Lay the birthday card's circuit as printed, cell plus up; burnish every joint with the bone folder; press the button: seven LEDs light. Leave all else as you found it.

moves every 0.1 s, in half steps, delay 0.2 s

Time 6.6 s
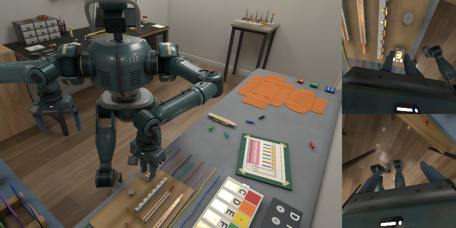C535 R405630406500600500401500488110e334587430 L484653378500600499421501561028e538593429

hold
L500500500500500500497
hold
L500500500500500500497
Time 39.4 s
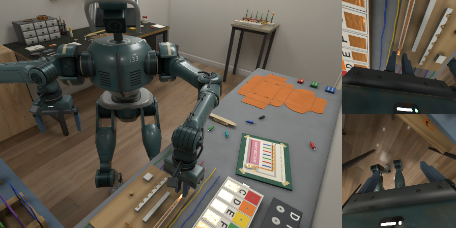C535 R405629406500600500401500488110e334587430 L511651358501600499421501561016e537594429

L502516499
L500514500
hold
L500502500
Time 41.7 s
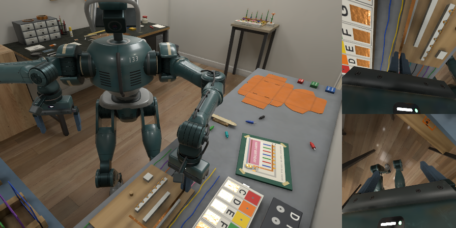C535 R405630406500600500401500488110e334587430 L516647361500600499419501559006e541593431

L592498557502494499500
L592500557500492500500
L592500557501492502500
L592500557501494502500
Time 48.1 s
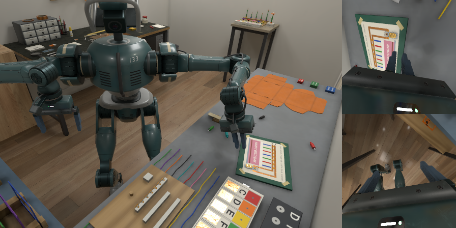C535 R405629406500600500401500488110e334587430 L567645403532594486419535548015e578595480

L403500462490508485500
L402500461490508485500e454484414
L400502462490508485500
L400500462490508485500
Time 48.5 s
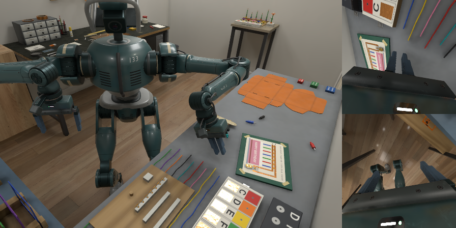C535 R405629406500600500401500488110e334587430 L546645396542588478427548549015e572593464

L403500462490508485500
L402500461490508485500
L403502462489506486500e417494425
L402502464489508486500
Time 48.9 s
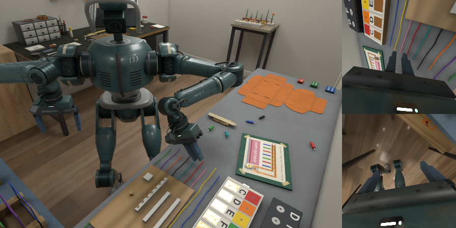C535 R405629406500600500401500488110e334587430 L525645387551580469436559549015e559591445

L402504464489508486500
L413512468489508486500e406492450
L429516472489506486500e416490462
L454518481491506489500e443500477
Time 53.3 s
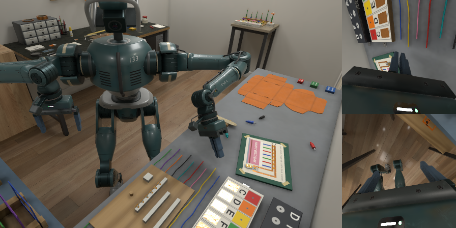C535 R405630406500600500401500488110e334587430 L550645393531582451460558571006e576591476

L600498535511518507500
L600500535511518507500
L600500535512516506500
L597500535511516504500
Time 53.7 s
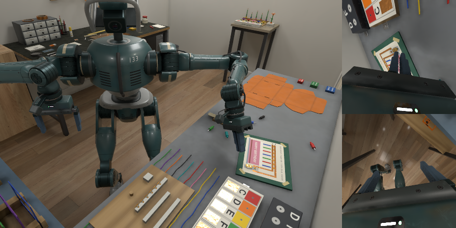C535 R405629406500600500401500488110e334587430 L571645400520587454467550580006e580597495

L600500535511518504500
L598500536512518506500
L596504536514518504500
L589508531512516503500
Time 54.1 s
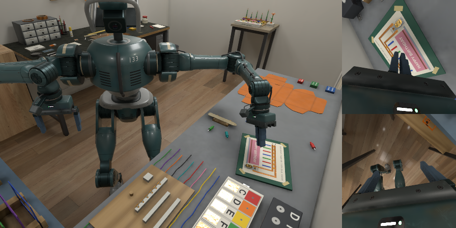C535 R405629406500600500401500488110e334587430 L592645408511591460475542587006e580601504

L567520523510514502500
L540532514510512502500
L517534509
L505530506506504501500
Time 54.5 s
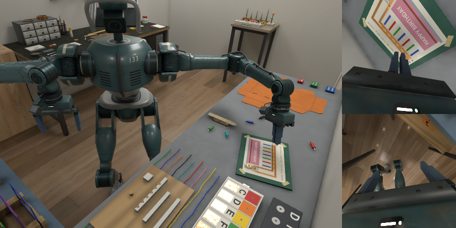C535 R405629406500600500401500488110e334587430 L608648414504594467484533593006e580600502

L499522506508502501500
L497516505513500500500
L496512508520498502500
L497508512524500504500
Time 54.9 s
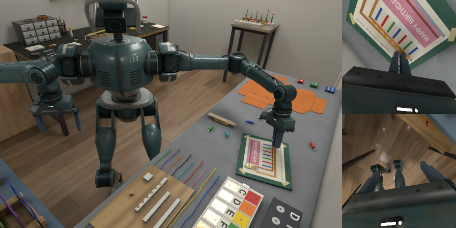C535 R405629406500600500401500488110e334587430 L609654415502596472486528595006e580600500

L497506515524500504500e498484468
L497506515521500504500e496484473
L496500511517500502500
L498498510513500500500
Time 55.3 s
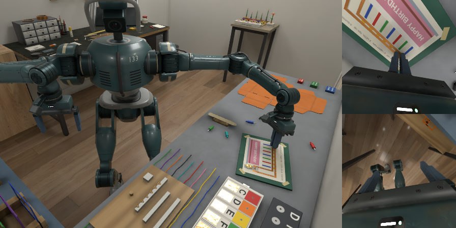C535 R405629406500600500401500488110e334586430 L609656418500599488485512598006e580598494

hold
L501502502503500500500
hold
L500500500
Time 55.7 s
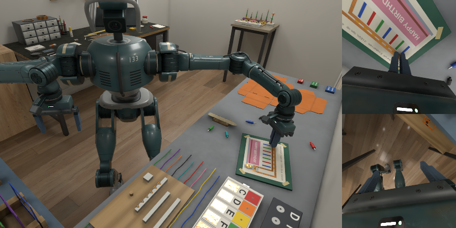C535 R405629406500600500401500488110e334587430 L608656419499600496485504599006e579596491

hold
hold
hold
hold
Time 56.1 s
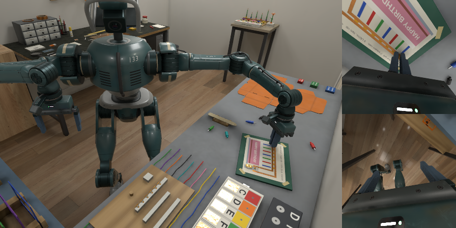C535 R405629406500600500401500488110e334587430 L608656419499600496485504599006e579596490

hold
hold
L498504504504500502500
L497506505507500502500
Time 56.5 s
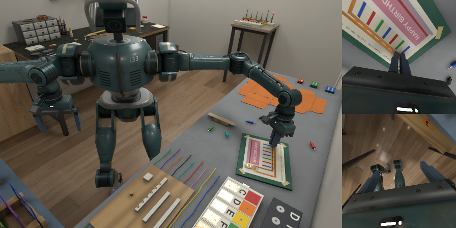C535 R405629406500600500401500488110e334587430 L608656419499600496485504599006e579596490

L498506504507500502500
L498506504
hold
L500504503
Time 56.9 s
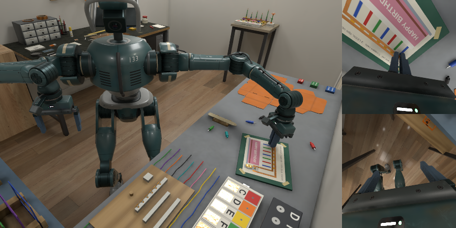C535 R405630406500600500401500488110e334587430 L608657420498600500485500599006e579596489

hold
L501504502
hold
L500502500
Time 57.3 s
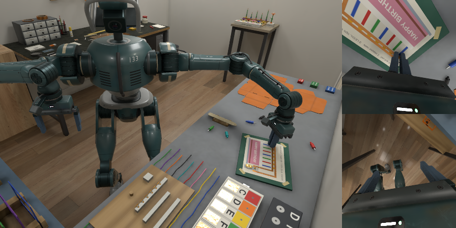C535 R405630406500600500401500488110e334587430 L608657421498600500485500599006e579596489

L500504500
L500506500
hold
hold
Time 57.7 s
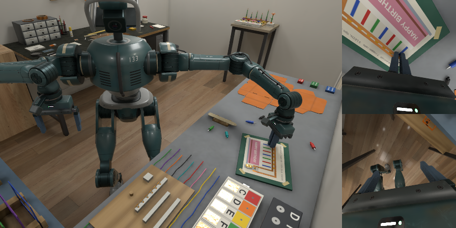C535 R405629406500600500401500488110e334587430 L608658421498600500485500599006e579596489

hold
L498490501499500498509
L497472500496498498500
L481452492490492498500
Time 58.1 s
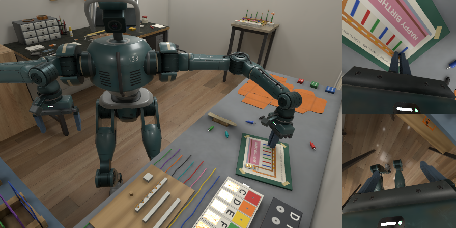C535 R405630406500600500401500488110e334587430 L608658421498600500485500599006e579596489

L461442483485486497500
L433452471481484495500
L414472464479484493500
L402488458481484492500
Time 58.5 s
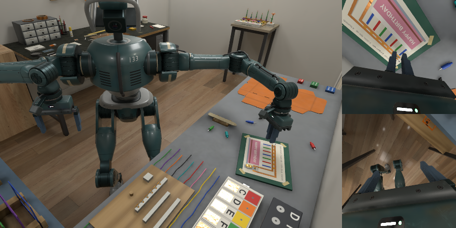C535 R405629406500600500401500488110e334587430 L602648418501600491479509597015e580596494

L399498458484486493500
L398500456484486493500
L401502456482484494500
L402500458482484494500e495480465
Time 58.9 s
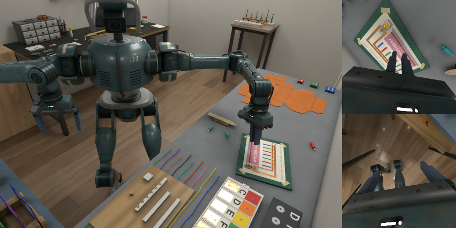C535 R405629406500600500401500488110e334587430 L581645410509597478469524592015e580597497

L399500458484486493500e495474455
L402500458484486490500e490470439
L401502459484484490500
L402500458484484490500
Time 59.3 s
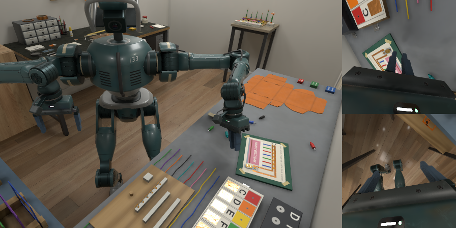C535 R405630406500600500401500488110e334587430 L560645401518593467462537585015e579594489

L401500456485484491500
L402502458485484491500
L401502459484484490500e443470394
L402500458486486488500e428472391
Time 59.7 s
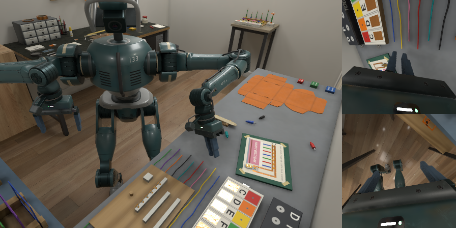C535 R405629406500600500401500488110e334587430 L540645392529587460456549575015e574587472

L402498458486486488500e418480394
L402500458486484488500e409490399
L403500459486484488500e399496406
L402502458486484488500e390504414
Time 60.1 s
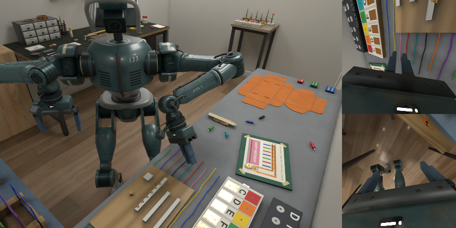C535 R405630406500600500401500488110e334587430 L519645383541579455453561564015e560582449

L403504459487486487500e383508424
L413510465487486487500
L428514471488488489500
L454520481492490491500
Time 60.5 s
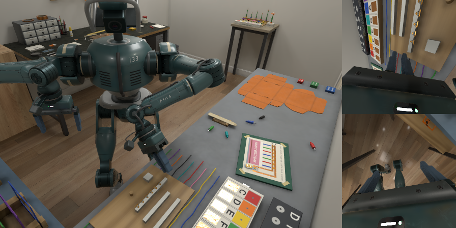C535 R405629406500600500401500488110e334587430 L498646374553570453452571552015e537582431

L476522489494494492500
hold
L497506500
L500500500
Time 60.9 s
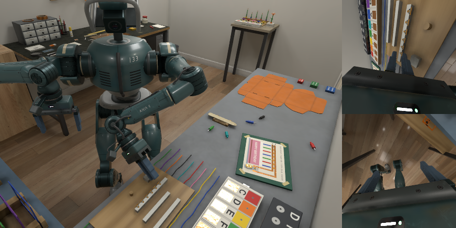C535 R405630406500600500401500488110e334587430 L489650371561564453454577544015e521587424

hold
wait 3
L507510499
L513518500500498500500
L514520499
